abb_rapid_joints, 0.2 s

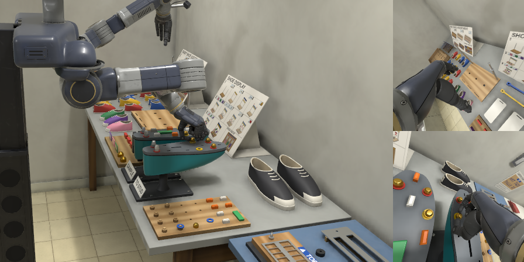R joints -1 94 -110 88 57 -88 118, 499 24 154, 6 -2 -100, 92 -40 6, 10, tips 16 29 107, 18 62 109, 6 45 63, -10 43 56, -22 42 51. L joints 56 100 -57 54 43 -104 53, 540 560 428, -1 0 -100, -34 -94 1, 96, tips 15 12 123, 21 -106 124, 4 -106 125, -13 -107 122, -28 -104 102. Torso joints 644. Base. Camera -43 -1451 753, 33 88 -33, 94 -33 6
T_ROB_R: MoveAbsJ [-0.7,93.6,-109.8,87.8,56.9,-87.5,118.2], vmax, fine, tool0;
T_ROB_R: g_MoveTo 9.9;
T_ROB_R: Set_thumb [15.7,28.9,107.2];
T_ROB_R: Set_index [18.4,62.4,108.8];
T_ROB_R: Set_middle [6.5,45.2,62.7];
T_ROB_R: Set_ring [-10.2,42.8,55.7];
T_ROB_R: Set_little [-21.9,41.5,50.7];
T_ROB_L: MoveAbsJ [56.0,100.0,-56.9,54.3,43.3,-103.9,53.3], vmax, fine, tool0;
T_ROB_L: g_MoveTo 96.0;
T_ROB_L: Set_thumb [15.1,12.0,123.1];
T_ROB_L: Set_index [21.1,-105.7,124.2];
T_ROB_L: Set_middle [4.0,-106.2,125.3];
T_ROB_L: Set_ring [-12.5,-106.9,121.5];
T_ROB_L: Set_little [-28.1,-104.4,102.2];
Set_torso [644.0];
Set_base [0.0,0.0,0.0];

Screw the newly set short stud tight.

T_ROB_R: MoveAbsJ [10.1,96.6,-112.4,97.3,50.3,-66.5,98.1], vmax, fine, tool0;
T_ROB_R: g_MoveTo 12.5;
T_ROB_R: Set_thumb [15.6,27.6,107.4];
T_ROB_R: Set_index [18.4,63.7,108.8];
T_ROB_R: Set_middle [6.5,45.0,62.8];
T_ROB_R: Set_ring [-10.3,42.8,55.6];
T_ROB_R: Set_little [-21.4,41.2,51.1];
Set_base [-0.1,-0.1,0.0];
